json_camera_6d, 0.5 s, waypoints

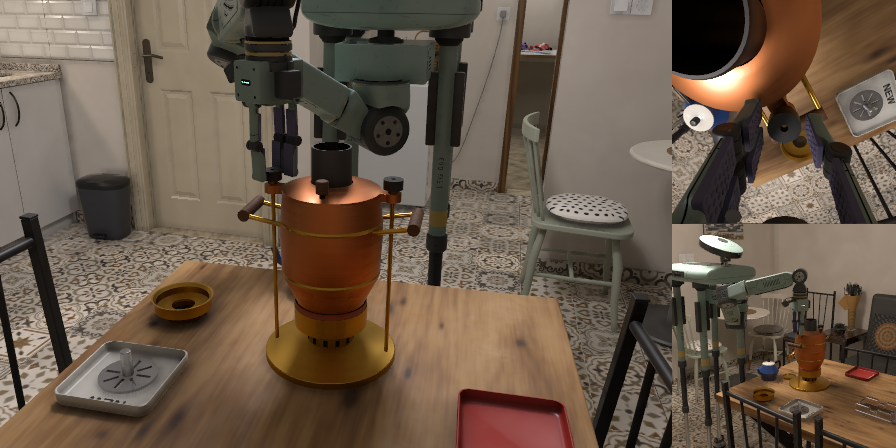R -92 -85 859, -1 94 35, -66 26 -70, 37. Base. Camera 522, 1 -94 -35
{"arm": {"position": [-0.092, -0.085, 0.859], "rotation": [0.747, 0.239, -0.621, -0.665, 0.257, -0.701], "gripper": 0.037}, "base": [0.000, 0.000, 0.000]}

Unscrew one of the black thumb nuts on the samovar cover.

{"arm": {"position": [-0.093, -0.084, 0.859], "rotation": [0.737, 0.244, -0.630, -0.675, 0.254, -0.692], "gripper": 0.018}, "base": [0.000, 0.000, 0.000]}
